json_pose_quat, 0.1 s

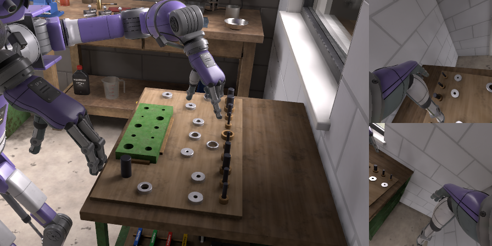R 457 -337 324, 0 0 -100, 100 0 0, 96, tips 15 -12 123, 21 106 124, 4 106 125, -13 107 122. L 618 75 228, -1 4 -100, -80 60 3, 72, tips 15 12 123, 15 -106 124, 6 -44 74, -10 -40 66. Base. Camera 742 -783 690, -17 84 -51, 97 22 4
{"right": {"position": [0.457, -0.337, 0.324], "rotation": [0.000, -0.707, -0.707, 0.000], "gripper": 0.096, "thumb": [0.015, -0.012, 0.123], "index": [0.021, 0.106, 0.124], "middle": [0.004, 0.106, 0.125], "ring": [-0.013, 0.107, 0.122]}, "left": {"position": [0.618, 0.075, 0.228], "rotation": [0.003, -0.447, 0.894, 0.018], "gripper": 0.072, "thumb": [0.015, 0.012, 0.123], "index": [0.015, -0.106, 0.124], "middle": [0.006, -0.044, 0.074], "ring": [-0.010, -0.040, 0.066]}, "base": [0.000, 0.000, 0.000]}

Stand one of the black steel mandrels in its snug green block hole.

{"right": {"position": [0.457, -0.337, 0.325]}, "left": {"position": [0.623, 0.081, 0.215], "rotation": [0.001, -0.426, 0.905, 0.001], "gripper": 0.071, "ring": [-0.010, -0.040, 0.067]}}
